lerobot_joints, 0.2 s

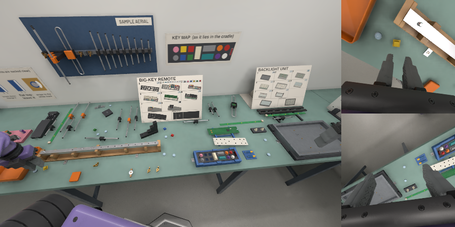R joints 148 74 46 95 -29 -128 62, 461 -450 1165, 0 0 -100, 0 100 0, 94. L joints 140 135 64 93 -76 -130 -128, 205 693 922, 0 0 -100, 68 -73 0, 22. Torso joints 805. Base. Head 14 46. Camera 129 21 1522, 68 17 -72, 25 -97 0
{"right_j1.pos": 148.4, "right_j2.pos": 73.6, "right_j3.pos": 46.2, "right_j4.pos": 94.8, "right_j5.pos": -28.9, "right_j6.pos": -127.6, "right_j7.pos": 62.1, "right_grip.pos": 100, "left_j1.pos": 140.4, "left_j2.pos": 134.9, "left_j3.pos": 63.9, "left_j4.pos": 92.5, "left_j5.pos": -75.9, "left_j6.pos": -130.2, "left_j7.pos": -127.8, "left_grip.pos": 24, "t1.pos": 804.7, "forward.pos": 0.0, "left.pos": 0.0, "turn_left.pos": 0.0, "pan.pos": 14.2, "tilt.pos": 45.7}

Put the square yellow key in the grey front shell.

{"right_j1.pos": 148.4, "right_j2.pos": 73.6, "right_j3.pos": 46.1, "right_j4.pos": 94.8, "right_j5.pos": -28.9, "right_j6.pos": -127.6, "right_j7.pos": 62.1, "right_grip.pos": 100, "left_j1.pos": 141.2, "left_j2.pos": 135.1, "left_j3.pos": 63.5, "left_j4.pos": 91.5, "left_j5.pos": -77.8, "left_j6.pos": -129.3, "left_j7.pos": -129.5, "left_grip.pos": 24, "t1.pos": 804.7, "forward.pos": 0.0, "left.pos": 0.0, "turn_left.pos": 0.0, "pan.pos": 14.2, "tilt.pos": 45.7}
